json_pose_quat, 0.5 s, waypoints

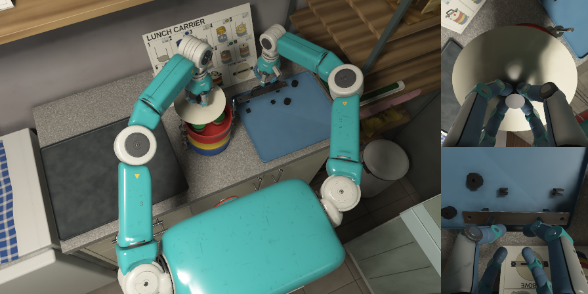R 580 -339 117, 0 -1 -100, 70 72 0, 34, tips 0 -24 123, 23 0 123, 0 23 123, -23 0 123. L 491 -42 269, 0 0 -100, 4 -100 0, 16, tips 0 13 122, 13 0 122, 0 -16 123, -17 0 123. Base. Camera -93 126 1156, 40 -17 -90, -38 -93 0
{"right": {"position": [0.580, -0.339, 0.117], "rotation": [0.003, 0.376, 0.927, -0.003], "gripper": 0.034, "thumb": [0.000, -0.024, 0.123], "index": [0.023, 0.000, 0.123], "middle": [0.000, 0.023, 0.123], "ring": [-0.023, 0.000, 0.123]}, "left": {"position": [0.491, -0.042, 0.269], "rotation": [0.001, 1.000, 0.018, 0.001], "gripper": 0.016, "thumb": [0.000, 0.013, 0.122], "index": [0.013, 0.000, 0.122], "middle": [0.000, -0.016, 0.123], "ring": [-0.017, 0.000, 0.123]}, "base": [0.000, 0.000, 0.000]}

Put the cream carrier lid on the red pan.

{"right": {"rotation": [0.003, 0.377, 0.926, -0.003]}, "left": {"position": [0.481, -0.067, 0.207], "gripper": 0.001, "thumb": [-0.001, -0.016, 0.100], "index": [-0.023, -0.002, 0.090], "middle": [-0.003, 0.026, 0.083], "ring": [0.025, -0.002, 0.085]}}
